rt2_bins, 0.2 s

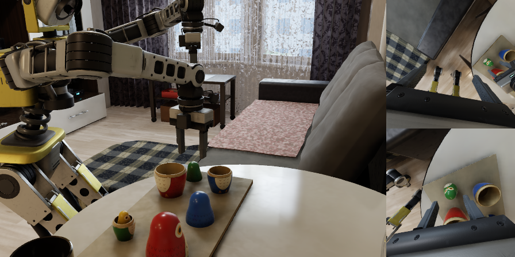R 465 -202 96, 0 0 -100, 84 -54 0, 59. L 472 40 278, 0 0 -100, 0 -100 0, 110. Base. Camera 490 -1098 458, -2 95 -31, 100 1 -3

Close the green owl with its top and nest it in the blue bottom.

0 129 129 124 128 128 128 119 128 128 128 128 128 128 0 128 128 128
